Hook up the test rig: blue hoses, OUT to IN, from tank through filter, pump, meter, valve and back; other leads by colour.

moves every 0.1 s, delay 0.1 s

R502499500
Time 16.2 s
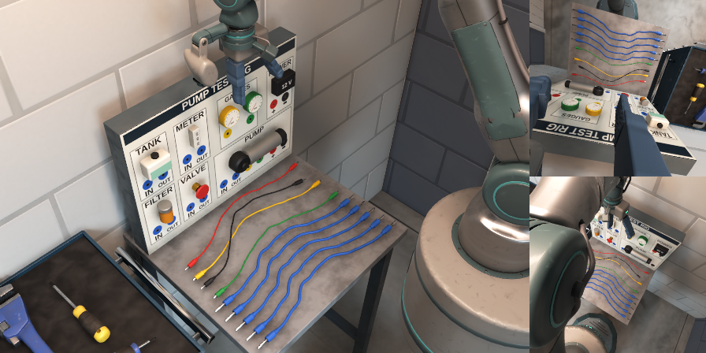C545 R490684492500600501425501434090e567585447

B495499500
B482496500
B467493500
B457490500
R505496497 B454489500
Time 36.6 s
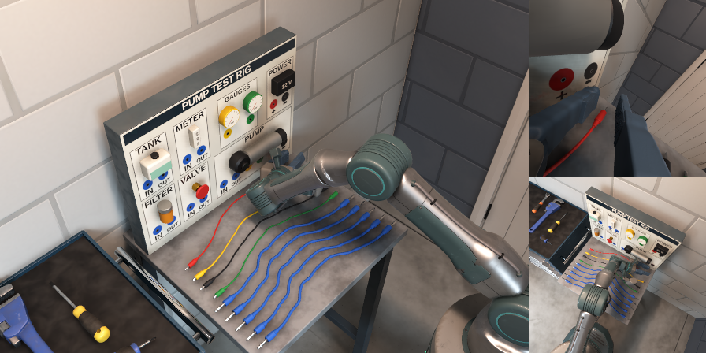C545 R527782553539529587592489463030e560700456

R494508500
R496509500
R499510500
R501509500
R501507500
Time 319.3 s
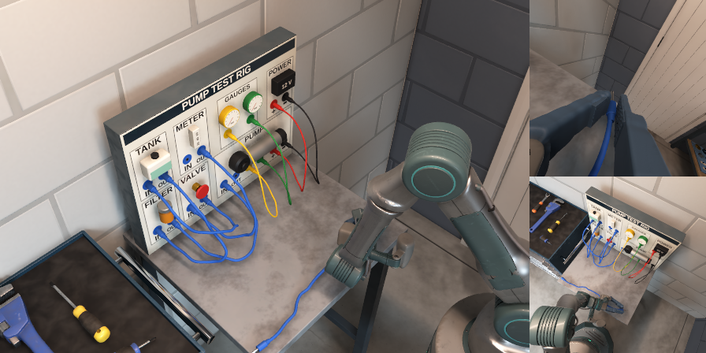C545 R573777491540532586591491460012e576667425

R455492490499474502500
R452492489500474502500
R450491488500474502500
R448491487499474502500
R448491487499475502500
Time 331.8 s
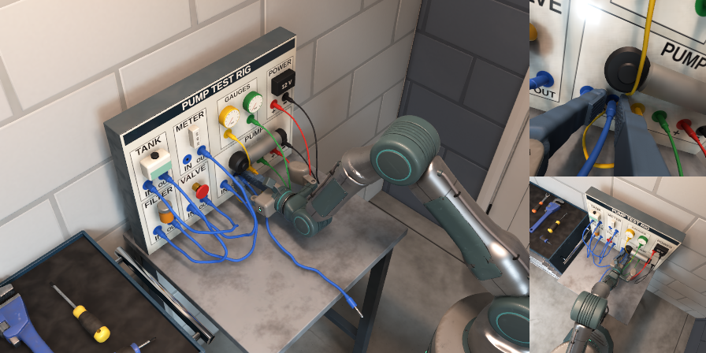C545 R485774526430511570570495571020e569685452

R510499491
R511498490
R507498494
R503499498
hold
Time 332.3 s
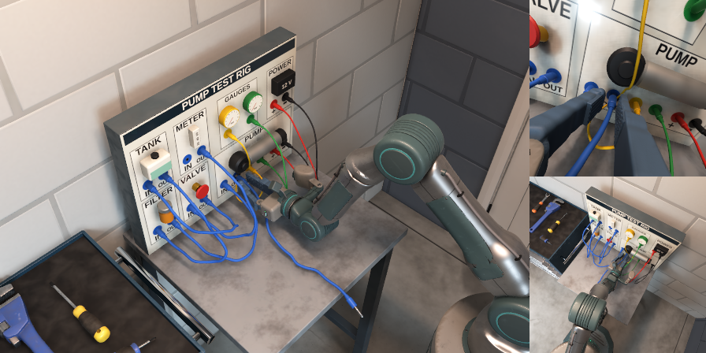C545 R489774522430512570570495571021e571683450

hold
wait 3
R500498501
R498498503
R497499504
R498499504
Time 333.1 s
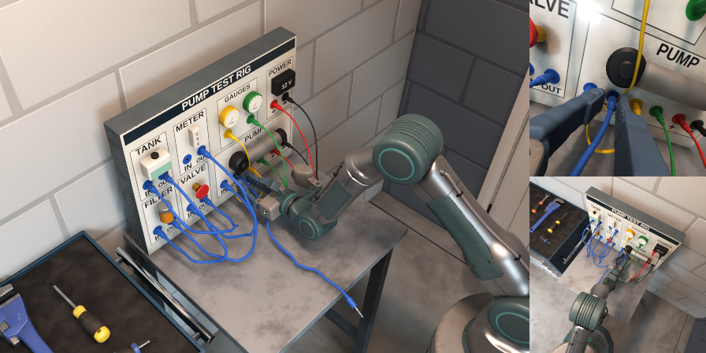C545 R488774523430511570570495571021e570683451

R498499504
R497498504
R497498503
R497498503
R497498504
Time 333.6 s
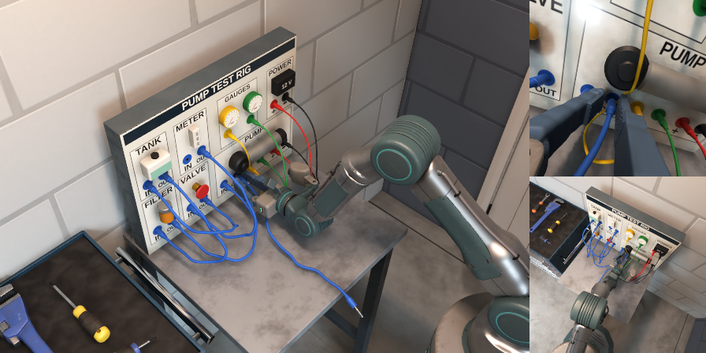C545 R486774525430512570570495571021e570684452

R497498504
R498499503
R498499503
R497499504
hold
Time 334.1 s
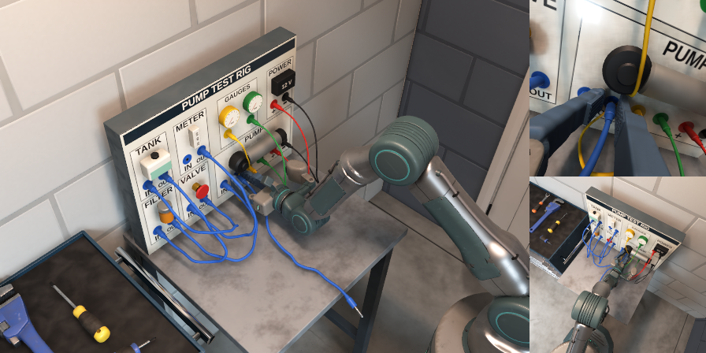C545 R484774527430511570570495571021e569686452

R502499499
hold
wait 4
R500498501
R500498501500500500504
R501499502
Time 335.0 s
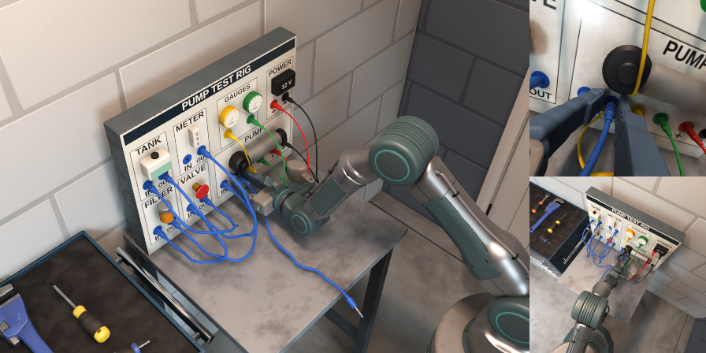C545 R484774527430512570570495571021e569685452

R502500503500500500508
R503501504
R502502503
R502502503
R503502503
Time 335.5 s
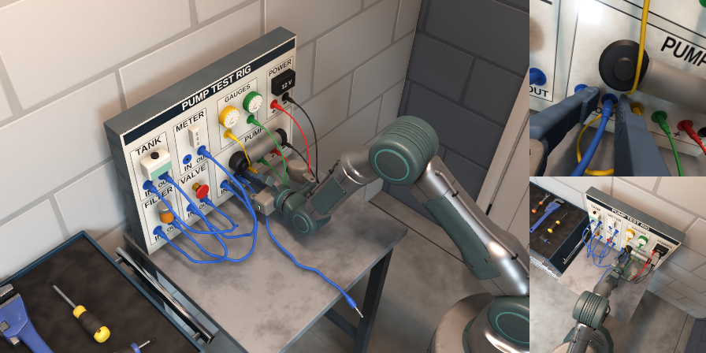C545 R485775528430511570570494571029e569686453

R504501500
R506500497500500500503
R508499493
R510498491
R507498493
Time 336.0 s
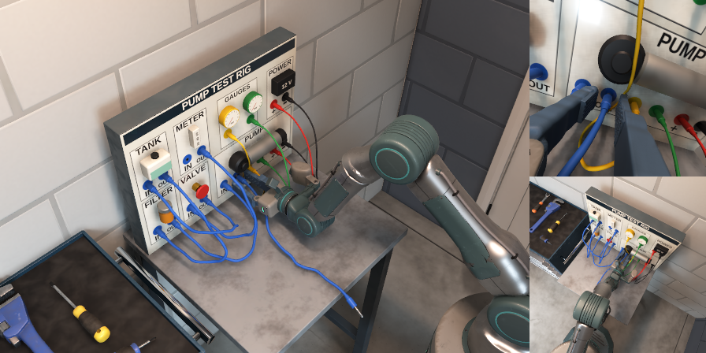C545 R488775526430511571570494571032e570685453

R503499497500501499500
hold
hold
hold
R506498495
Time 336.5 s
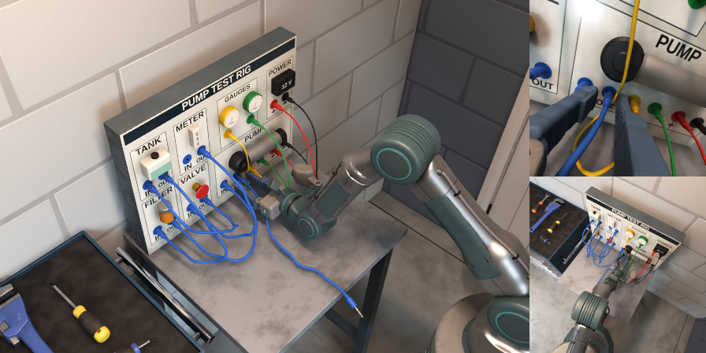C545 R488776526431512571571494570032e570685452

R510498491501500501497
R509497490503500502500
R506496492504500503495
R502497493504500504500
R500498494504501504496
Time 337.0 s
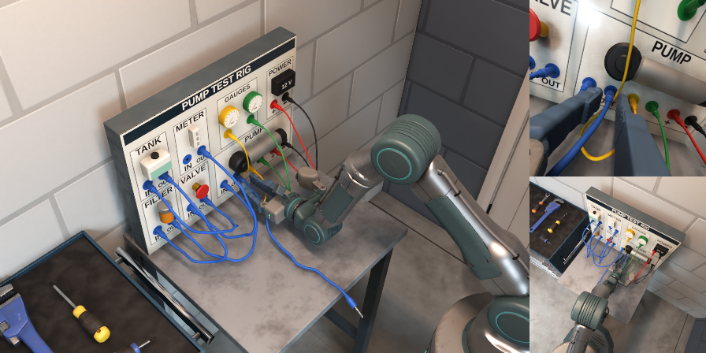C545 R491775522429507570570493571025e570684452

R499499495
R500500496
R498500501
R495500506500502502500
R493500509
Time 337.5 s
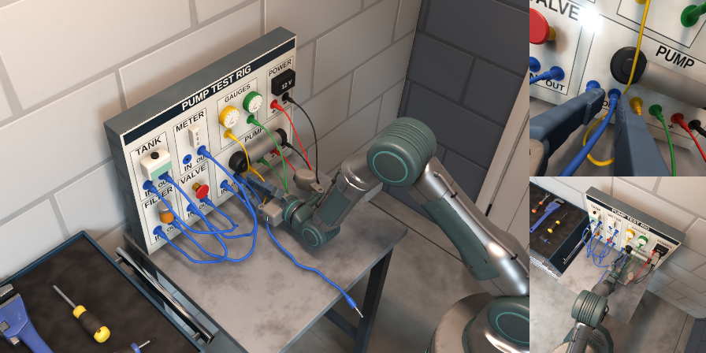C545 R489775522429504570570492571021e568686452

R493499510
R492499510
R492499509500501501500
hold
hold
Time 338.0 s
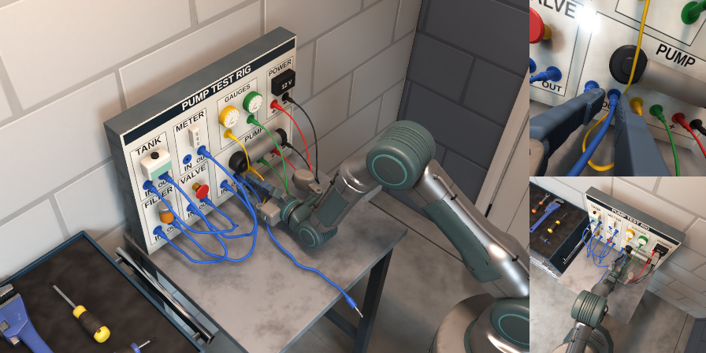C545 R488775522430503571571493570021e567688453

hold
R497499505
R501498501
R502498501
R503498501
hold
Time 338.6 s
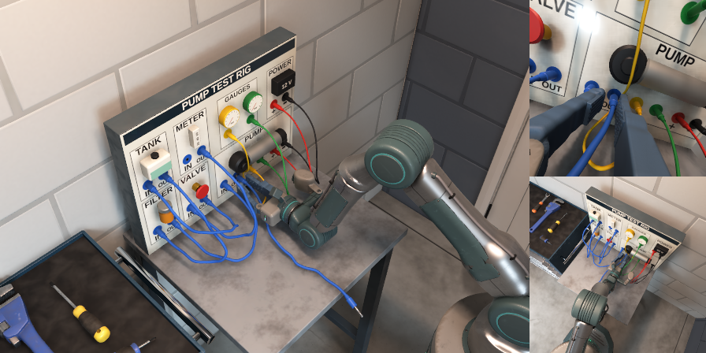C545 R488775522430503571571493570021e567687452

hold
hold
hold
hold
R501499500
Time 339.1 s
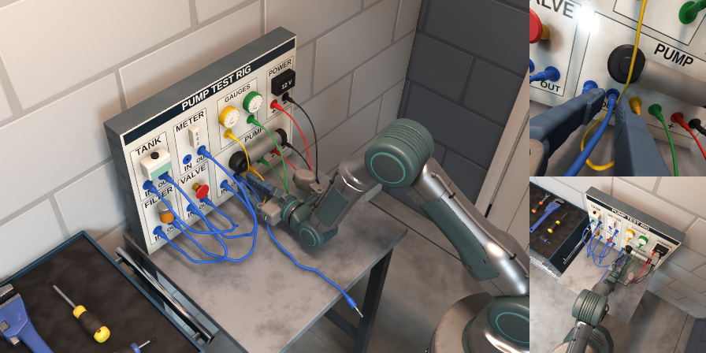C545 R489775523430503571571493570021e567687452

R499499502
R498499503
R498499504
R497498504
R497498504
